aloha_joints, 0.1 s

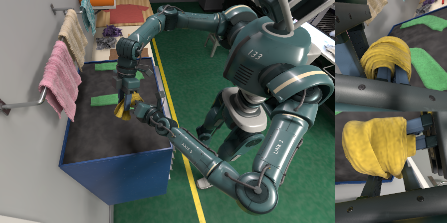R joints 96 10 -90 69 -87 70 -149, 574 48 1137, 22 31 -92, -50 85 17, 33. L joints 72 46 -89 105 24 -2 -174, 540 14 1128, 51 -84 -16, -67 -27 -69, 4. Torso joints 506. Base. Camera 506 489 1639, -14 -60 -79, -98 18 4
[1.257, 0.799, -1.555, 1.831, 0.420, -0.030, -3.029, 0.04, 1.671, 0.178, -1.570, 1.207, -1.517, 1.229, -2.604, 0.30, 0.506, 0.000, 0.000, 0.000]

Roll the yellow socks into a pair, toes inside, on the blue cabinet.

[1.255, 0.799, -1.553, 1.831, 0.418, -0.030, -3.030, 0.04, 1.671, 0.178, -1.570, 1.207, -1.516, 1.230, -2.604, 0.36, 0.506, 0.000, 0.000, 0.000]
